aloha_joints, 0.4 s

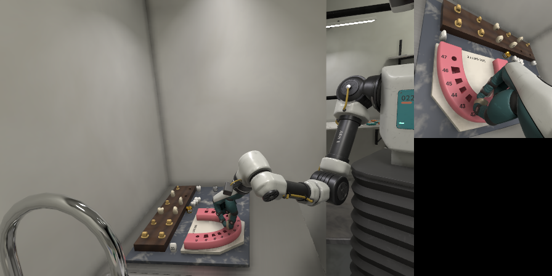R joints 26 0 89 -36 -102 62, 491 -332 71, -3 0 -100, 27 -96 -1, 2, tips 16 33 124, 16 54 125, 6 45 63, -11 43 56, -22 42 51. Torso joints 442. Base. Camera 907 238 486, -54 -82 -19, -82 56 -9
[0.446, 0.005, 1.545, -0.635, -1.775, 1.085, 0.02, 0.016, 0.033, 0.124, 0.016, 0.054, 0.125, 0.006, 0.045, 0.063, -0.011, 0.043, 0.056, -0.022, 0.042, 0.051, 0.442, 0.000, 0.000, 0.000]

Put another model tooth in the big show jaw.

[0.445, 0.005, 1.545, -0.634, -1.774, 1.085, 0.07, 0.015, 0.028, 0.124, 0.015, 0.059, 0.126, 0.006, 0.045, 0.063, -0.011, 0.044, 0.056, -0.022, 0.042, 0.051, 0.442, 0.000, 0.000, 0.000]
